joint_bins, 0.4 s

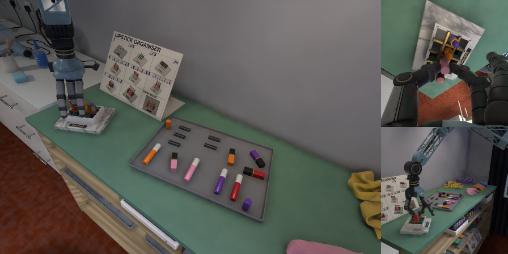R joints 2 56 36 101 135 -43 19, 652 264 99, -7 -3 -100, -77 -63 7, 13, tips 0 -19 175, 30 94 176, 0 18 177, -30 97 176. Torso joints 643. Camera 224 -422 581, 70 30 -65, 45 -89 8

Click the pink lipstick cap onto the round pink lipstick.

127 129 128 127 128 127 128 0 128 128 128 128 128 128 128 128 128 128 128 128 128
